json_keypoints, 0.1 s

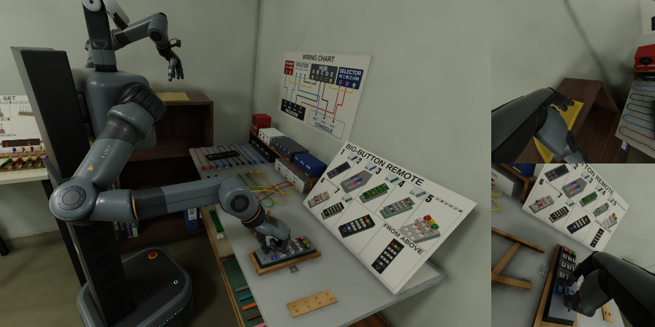R 194 -618 50, 3 -2 -100, 73 -68 4, 6, tips 17 31 123, 25 61 125, 6 44 75, -13 40 67. L 428 216 411, 0 0 -100, -82 -57 0, 96, tips 17 13 122, 29 -106 123, 6 -107 125, -18 -107 121. Camera -232 -870 555, 67 59 -44, 68 -73 6
{"right": {"points": [190.1, -615.2, 170.4, 184.8, -608.9, 50.0, 203.5, -626.2, 50.9], "thumb": [16.7, 30.5, 123.5], "index": [24.8, 61.2, 125.4], "middle": [5.6, 43.8, 74.7], "ring": [-13.1, 40.2, 66.6]}, "left": {"points": [428.5, 215.8, 530.5, 380.5, 182.9, 410.6, 476.1, 248.6, 410.4], "thumb": [16.9, 12.6, 122.0], "index": [29.1, -106.0, 123.5], "middle": [5.6, -106.9, 124.6], "ring": [-18.0, -107.0, 121.0]}}

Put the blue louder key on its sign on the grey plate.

{"right": {"points": [192.0, -614.1, 183.2, 186.6, -607.8, 62.9, 205.5, -625.2, 63.8], "thumb": [16.5, 30.5, 123.5], "index": [24.6, 60.9, 125.5], "middle": [5.6, 43.9, 74.6], "ring": [-13.1, 40.2, 66.8]}}
